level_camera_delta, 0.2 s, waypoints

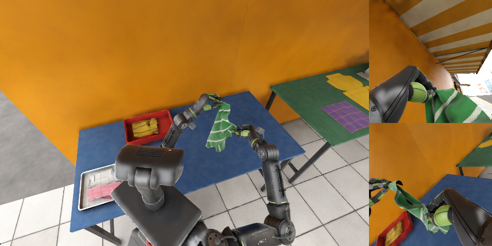R 248 711 587, -75 42 50, 57 5 82, 0, tips 14 41 124, 22 50 125, 5 48 125, -13 47 122, -27 49 110. L 172 599 680, 96 17 21, -7 92 -39, 0, tips 13 -40 125, 21 -47 124, 4 -49 126, -13 -47 122, -27 -49 109. Base. Camera 1909, -1 74 67, 100 2 0

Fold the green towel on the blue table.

R510491490493508490501t504530485i496482491m500491495r500500500l500500500 L509506503498501510500t506470486i498515493m502510495r500499500l500499500 B500500500
